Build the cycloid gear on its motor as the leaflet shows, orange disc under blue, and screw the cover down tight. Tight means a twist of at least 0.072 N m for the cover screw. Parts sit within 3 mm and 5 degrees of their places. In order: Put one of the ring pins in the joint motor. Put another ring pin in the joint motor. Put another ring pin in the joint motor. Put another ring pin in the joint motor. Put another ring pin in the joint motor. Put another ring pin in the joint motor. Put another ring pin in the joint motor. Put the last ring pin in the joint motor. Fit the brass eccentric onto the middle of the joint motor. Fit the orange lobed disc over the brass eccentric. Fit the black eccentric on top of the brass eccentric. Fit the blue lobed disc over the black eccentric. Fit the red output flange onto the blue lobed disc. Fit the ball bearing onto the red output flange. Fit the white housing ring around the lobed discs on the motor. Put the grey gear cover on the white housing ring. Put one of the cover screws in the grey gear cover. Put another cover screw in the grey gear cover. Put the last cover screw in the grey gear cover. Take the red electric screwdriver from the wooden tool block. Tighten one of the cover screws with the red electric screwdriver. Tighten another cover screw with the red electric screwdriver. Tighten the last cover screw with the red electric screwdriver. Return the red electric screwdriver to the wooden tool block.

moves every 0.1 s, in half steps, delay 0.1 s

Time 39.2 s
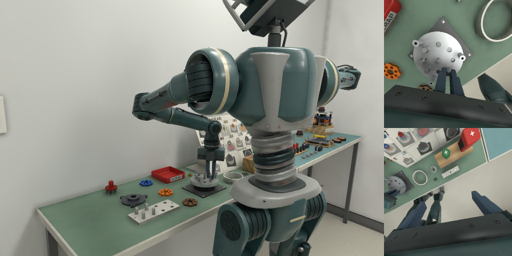C511 R595548567500600500588500547110e665505542 L522612526500600500598500479011e459533493

L500502500
hold
L500502500498500501515
L500502500498500501507
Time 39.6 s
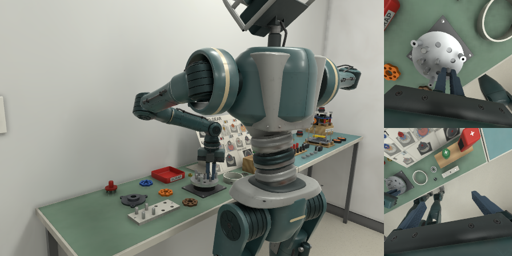C511 R595548567500600500588500547110e665505542 L522612526500600500598500479011e459533494

L500502500500500500500
hold
L500496500
L500478500
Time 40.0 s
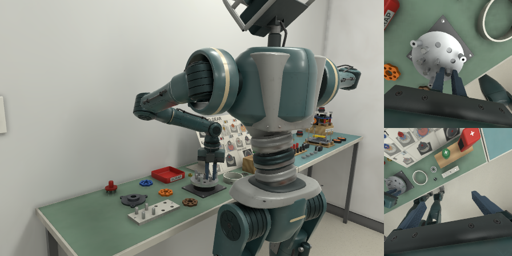C511 R595548567500600500588500547110e665505542 L522613526500600499598500479018e459533494

L496460498
L480456486500502500500
L460464469500504500503
L437484451500504500500
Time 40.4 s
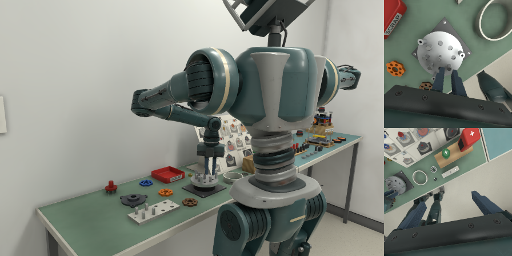C511 R595548567500600500588500547110e665505542 L519605524500600499597500478018e453528491

L424504439500504500500
L417512434500504500500e435484422
L417512434500504500500e441480416
L416512433500506500500
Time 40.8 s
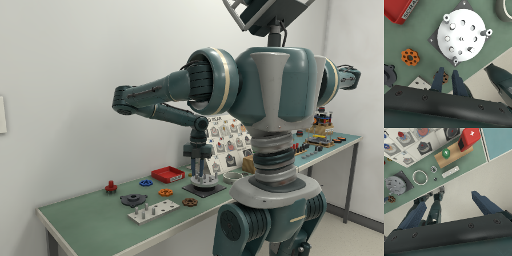C511 R595548567500600500588500547110e665505542 L505605513500600500597500475021e443526479

L416512433
L416514433498504501500
L417512434498506501500
L417512434
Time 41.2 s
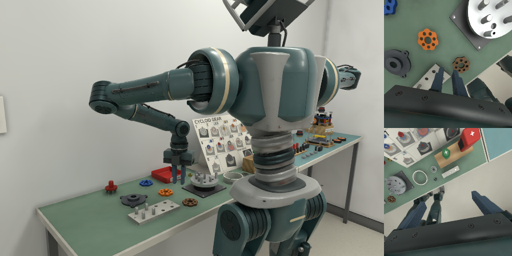C511 R595548567500600500588500547110e665505542 L487608499500600500596500472021e432522457

L416512433500504500500e486472396
L415514436500506500500e495476396
L422518440500506500500e502482408
L446534456e505500445
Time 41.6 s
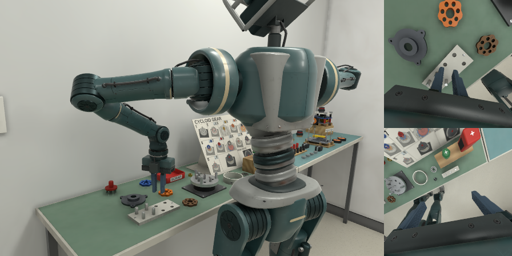C511 R595548567500600500588500547110e665505542 L466611483500600500595500467021e429516429

L470546478500502500500e504516480
L489542491498502501500e501520502
L496528498
L500514500
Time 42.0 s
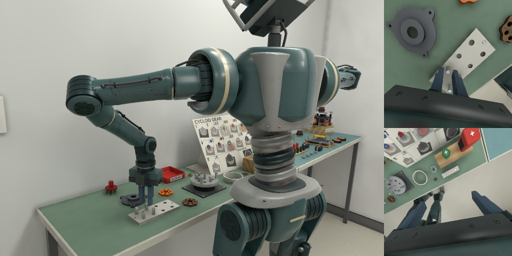C511 R595548567500600500588500547110e665505542 L461619479500600500594500466021e430519427

hold
hold
L500500500500500500479
hold
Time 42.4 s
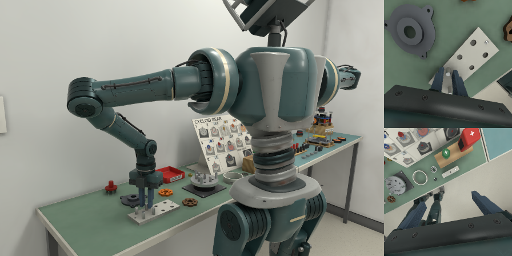C511 R595548567500600500588500547110e665505542 L461620479500600500594500466020e430520428

hold
hold
hold
hold
L501474502
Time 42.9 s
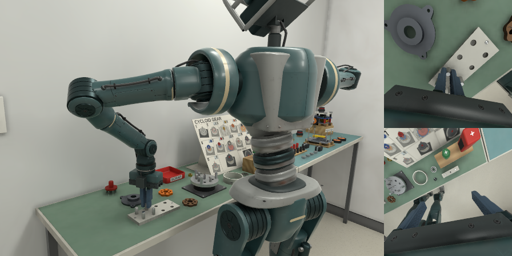C511 R595548567500600500588500547110e665505542 L461620479500600500594500466010e430520428

L509450508
L533446529
L562458550
L579464567500502500500
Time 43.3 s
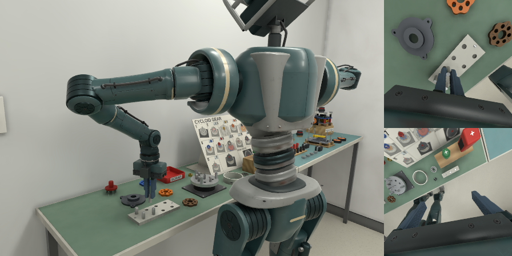C511 R595548567500600500588500547110e665505542 L466611483500600500594500466010e429518427

L584466570e502510607
L584468570e510508613
L583468568e520508612
L583470568500502500500e529508610
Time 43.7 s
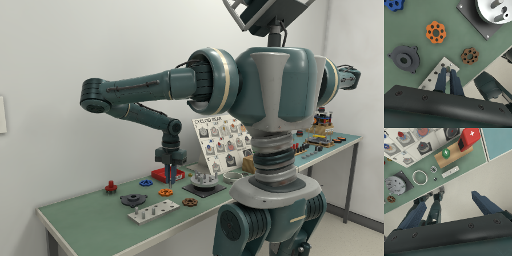C511 R595548567500600500588500547110e665505542 L484604497499600500594500465010e430520449

L584468570e538506608
L584468570e546506603
L584472570502502499500e555504598
L584484570e561506592
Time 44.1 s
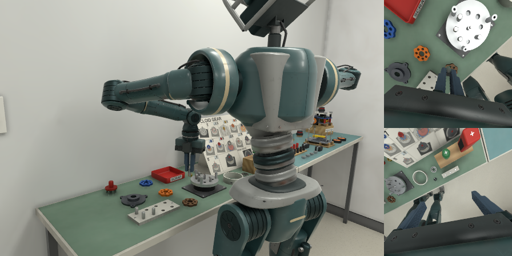C511 R595548567500600500588500547110e665505542 L502597512499600500593501464010e438522473

L579500567
L554534544500502500500
L523562517
L505560503
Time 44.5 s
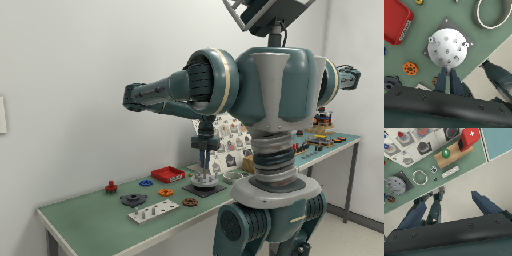C511 R595548567500600500588500547110e665505542 L516601523499600499593500462010e451525489

L500540500
L500520500
hold
hold
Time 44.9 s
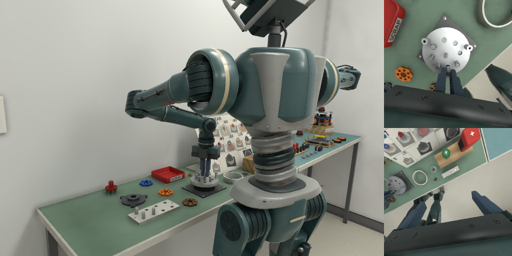C511 R595548567500600500588500547110e665505542 L516608524500600500593500462010e453531490

hold
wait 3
L497504500
L497508500497502500500
L500520500
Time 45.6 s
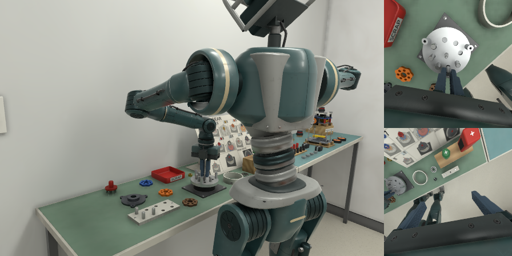C511 R595548567500600500588500547110e665505542 L516609524500600500593500462010e453531489

L502526499500500500500
L500520500
hold
hold
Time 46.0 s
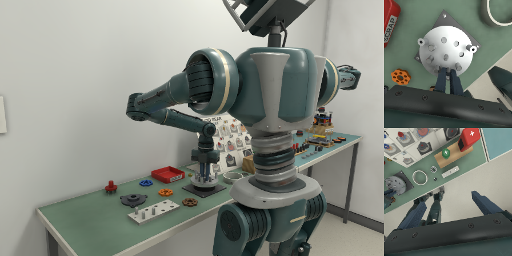C511 R595548567500600500588500547110e665505542 L516612524500600499592500462010e454533489

hold
L499502498500500500515
L499502498500500500507
hold
hold
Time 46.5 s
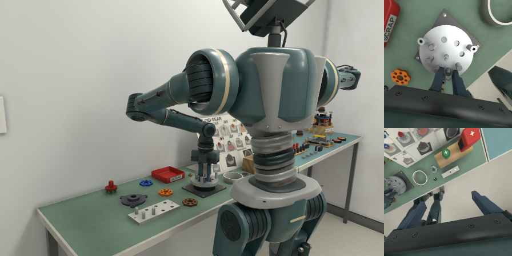C511 R595548567500600500588500547110e665505542 L516613523500600499592500462020e454533489

L501486502
L501466502e494474505
L488456489
L468462467500502500500
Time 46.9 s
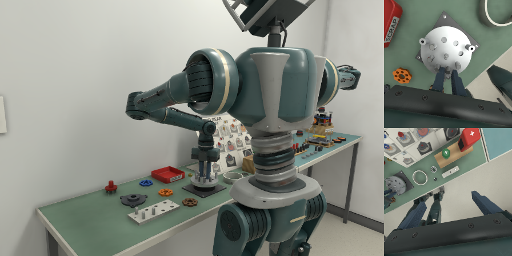C511 R595548567500600500588500547110e665505542 L516608524500600499592500462017e452529489

L452480444500504500504
L434498427
L428510420500504500500
L427514418
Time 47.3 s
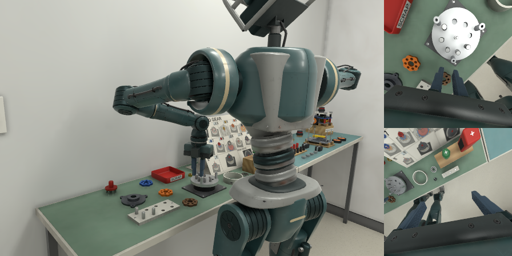C511 R595548567500600500588500547110e665505542 L504605511500600500592500460021e440526474

L427516415500504500500e450480400
L425514417e458478393
L425512417500504500500
L427514418
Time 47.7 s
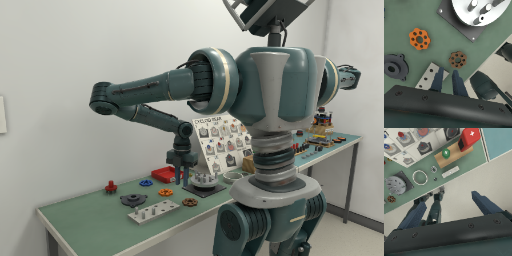C511 R595548567500600500588500547110e665505542 L488608493500600500591500458021e431522450

L427514418498504501500
L428516420498504501500
L440524430500504500500
L458540452
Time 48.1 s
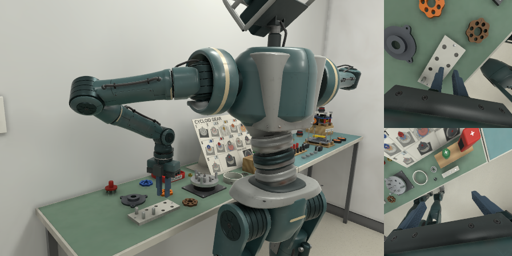C511 R595548567500600500588500547110e665505542 L474611478500600500589500455021e429518430

L479544476
L492536494
L497524500
hold
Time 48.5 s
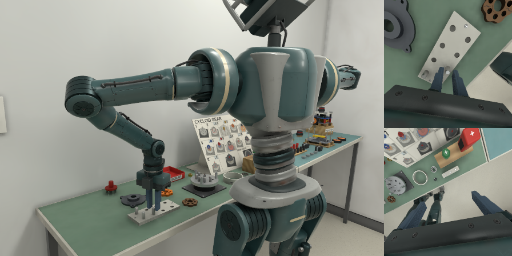C511 R595548567500600500588500547110e665505542 L468619471500600500589500454021e430519424

L500502500
L501498502500502500500
L501500502500502500479
L500500500
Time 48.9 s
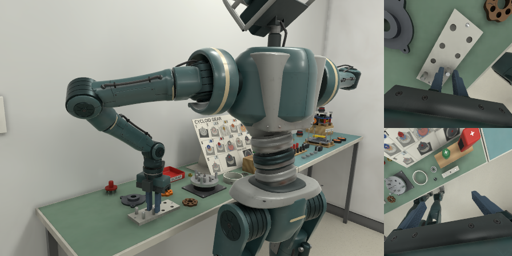C511 R595548567500600500588500547110e665505542 L468620471500600500589500454021e430520425

hold
hold
hold
hold
L500476500
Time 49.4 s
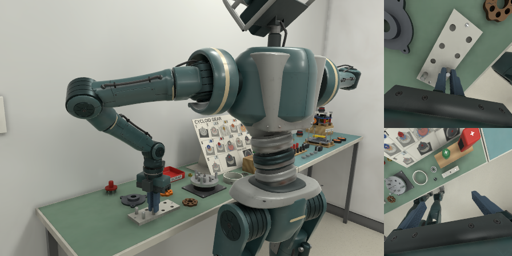C511 R595548567500600500588500547110e665505542 L468620471500600500589500454010e430520425

L504450505
L524444527
L544450551
L562464568
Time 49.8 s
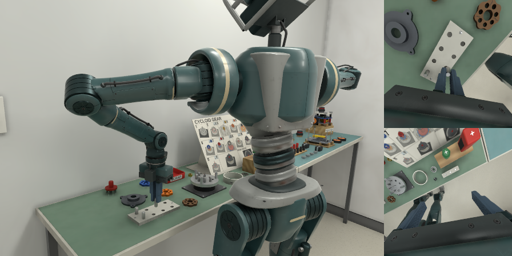C511 R595548567500600500588500547110e665505542 L471611475500600500589500454010e430517423

L572478578
L575484581
L574486579
L574486579
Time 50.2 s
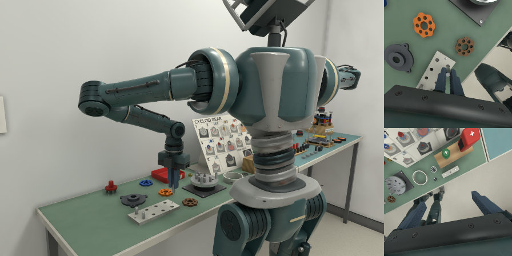C511 R595548567500600500588500547110e665505542 L486606491500600500588500453010e430522446

L575484581502498499500e539514612
L574484579e546510605
L572484580e555510600
L572484580e559506592
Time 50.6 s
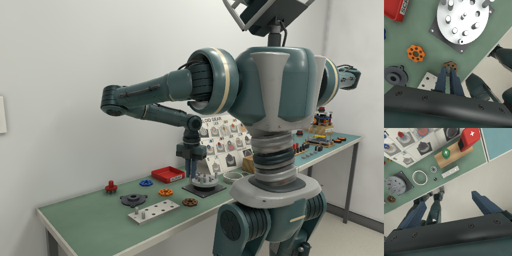C511 R595548567500600500588500547110e665505542 L503602508500600500589500454010e438526470

L572484580
L574488579
L571494576
L554516559
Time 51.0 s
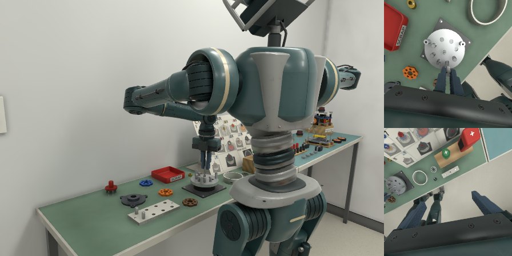C511 R595548567500600500588500547110e665505542 L519599525500600500589500454010e452527489

L536540538
L514544517
L503534503
L499518498
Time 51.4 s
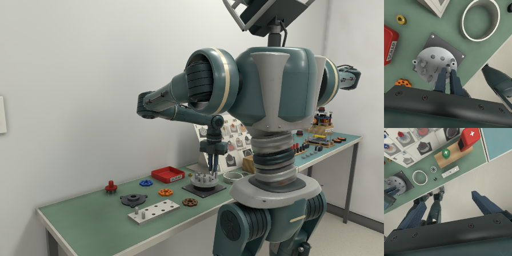C511 R595548567500600500588500547110e665505542 L525606532500600500589500454010e462532496

hold
L498500501
hold
hold
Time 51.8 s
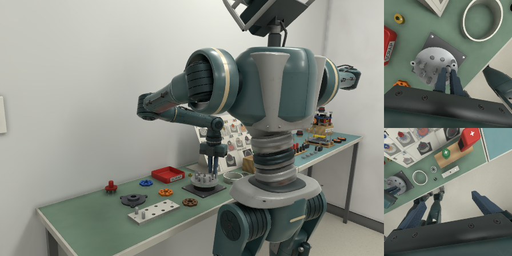C511 R595548567500600500588500547110e665505542 L525608532500600500589500454010e462533496

hold
L500504500498500501500
L500508500
L500518500
L500526500
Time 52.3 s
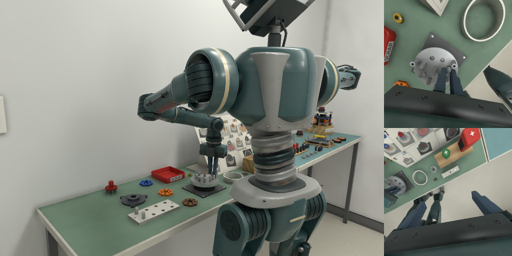C511 R595548567500600500588500547110e665505542 L525610532500600500589500454010e463534496

L500520500
hold
hold
L498502501500500500514
L498502501500500500507
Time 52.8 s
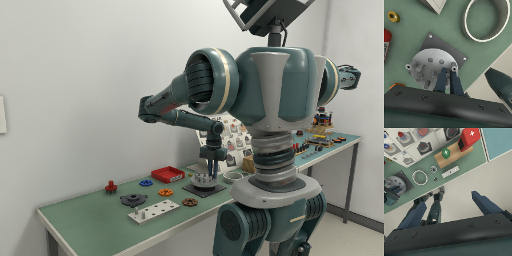C511 R595548567500600500588500547110e665505542 L525612532500600499589500454010e463536496

hold
hold
L502496499
L502476499
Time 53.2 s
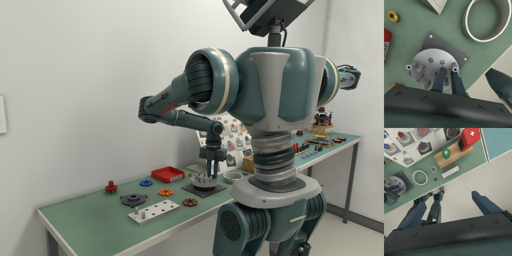C511 R595548567500600500588500547110e665505542 L525613533500600499589500454017e463536496

L496458498e488470505
L477454483500496500500
L457462463500494500504
L436482444500492500500
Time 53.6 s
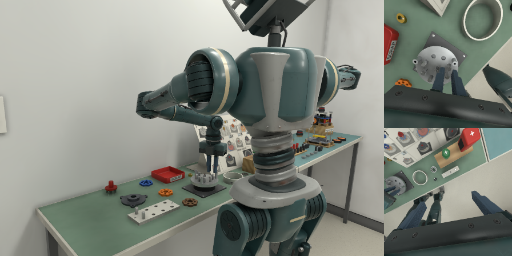C511 R595548567500600500588500547110e665505542 L523605531500600500589500455017e460531495

L421502433498492501500
L416512427498492501500
L416512427500492500500
L415512426499492498500e439482405
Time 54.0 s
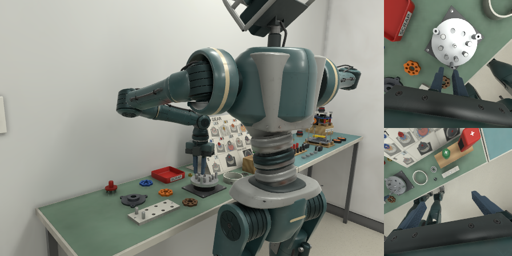C511 R595548567500600500588500547110e665505542 L507604518500600500592500460021e445529481

L416510427499492498500
L414510429498492501500
L416512427498492501500
L416512427500492500500
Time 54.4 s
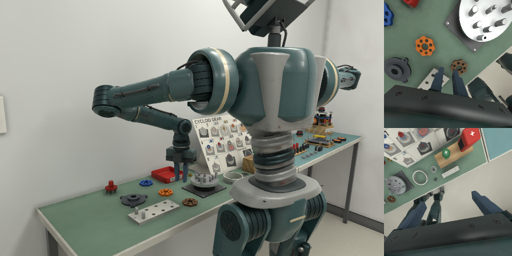C511 R595548567500600500588500547110e665505542 L489606502500600500594500466021e433525459

L416510427500492500500
L414510429498492501500
L414512429498492501500
L414512429500492500500
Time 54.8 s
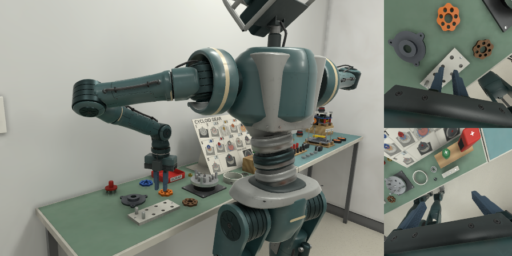C511 R595548567500600500588500547110e665505542 L471609486500600500596500472021e429520433

L420516432501492502500
L443532449
L468546472498496501500
L487544491e494506518
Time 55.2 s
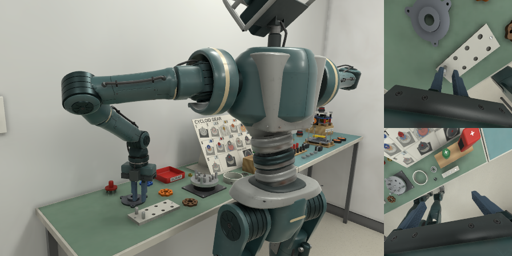C511 R595548567500600500588500547110e665505542 L455613473500600501597500477021e432516415

L497530497500498500500
L500514500
hold
hold
